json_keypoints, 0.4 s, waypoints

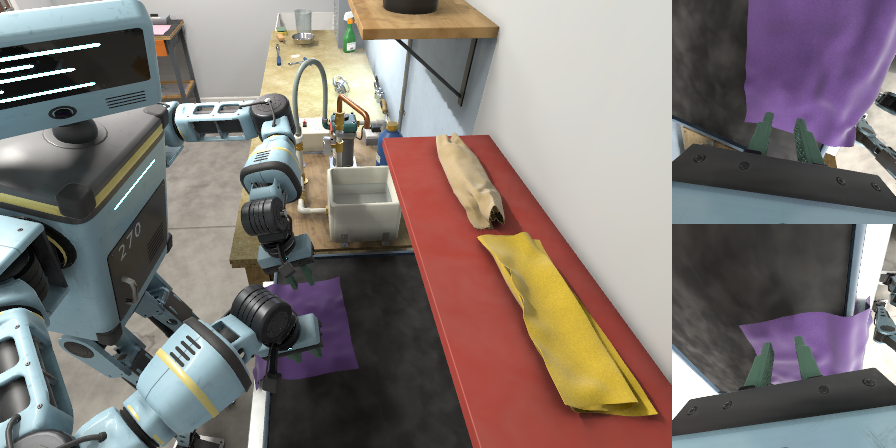R 502 -216 54, 27 23 -94, -94 -16 -30, 30. L 465 -39 57, 30 4 -95, -94 -14 -30, 30. Base. Camera 590 -599 746, -6 74 -67, 100 9 0
{"right": {"points": [470.2, -242.6, 166.3, 525.5, -211.5, 61.4, 478.5, -219.5, 46.2]}, "left": {"points": [428.8, -44.2, 171.5, 440.9, -42.8, 49.5, 488.4, -35.7, 64.7]}, "base": [0.0, 0.0, 0.000]}

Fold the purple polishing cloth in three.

{"right": {"points": [503.8, -230.3, 147.1, 559.4, -199.2, 42.4, 512.5, -207.3, 27.0]}, "left": {"points": [462.3, -36.8, 151.2, 474.6, -35.4, 29.3, 522.0, -28.3, 44.5]}}
